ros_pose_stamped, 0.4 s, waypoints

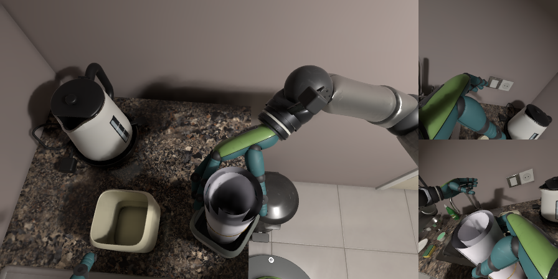R 408 27 1211, -62 62 -48, 71 70 -2, 87, tips 15 -5 125, 21 100 126, 4 95 126, -13 93 122, -28 93 108. L 490 281 1271, 78 -37 -50, -49 -87 -12, 96, tips 15 12 123, 21 -106 124, 4 -106 125, -13 -107 122, -28 -104 102. Camera 358 113 1667, 32 -26 -91, -63 -78 1
right_pose: {position: {x: 0.4078, y: 0.0266, z: 1.2114}, orientation: {x: -0.338, y: -0.792, z: -0.189, w: 0.473}}
right_gripper: {position: 0.0874}
right_thumb: {thumb_x: 0.0145, thumb_y: -0.0053, thumb_z: 0.1249}
right_index: {index_x: 0.0209, index_y: 0.0995, index_z: 0.1262}
right_middle: {middle_x: 0.0040, middle_y: 0.0946, middle_z: 0.1257}
right_ring: {ring_x: -0.0126, ring_y: 0.0934, ring_z: 0.1217}
right_little: {little_x: -0.0277, little_y: 0.0931, little_z: 0.1077}
left_pose: {position: {x: 0.4902, y: 0.2808, z: 1.2715}, orientation: {x: 0.831, y: -0.249, z: 0.493, w: 0.073}}
left_gripper: {position: 0.0960}
left_thumb: {thumb_x: 0.0150, thumb_y: 0.0120, thumb_z: 0.1231}
left_index: {index_x: 0.0211, index_y: -0.1056, index_z: 0.1242}
left_middle: {middle_x: 0.0040, middle_y: -0.1062, middle_z: 0.1253}
left_ring: {ring_x: -0.0126, ring_y: -0.1069, ring_z: 0.1215}
left_little: {little_x: -0.0282, little_y: -0.1044, little_z: 0.1022}

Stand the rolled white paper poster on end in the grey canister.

right_pose: {position: {x: 0.4075, y: 0.0257, z: 1.1900}, orientation: {x: -0.338, y: -0.792, z: -0.188, w: 0.472}}
right_gripper: {position: 0.0724}
right_thumb: {thumb_x: 0.0152, thumb_y: 0.0194, thumb_z: 0.1278}
right_index: {index_x: 0.0205, index_y: 0.0882, index_z: 0.1285}
right_middle: {middle_x: 0.0038, middle_y: 0.0780, middle_z: 0.1238}
right_ring: {ring_x: -0.0126, ring_y: 0.0906, ring_z: 0.1222}
right_little: {little_x: -0.0277, little_y: 0.0930, little_z: 0.1078}
left_pose: {position: {x: 0.4902, y: 0.2809, z: 1.2714}, orientation: {x: 0.831, y: -0.249, z: 0.493, w: 0.073}}
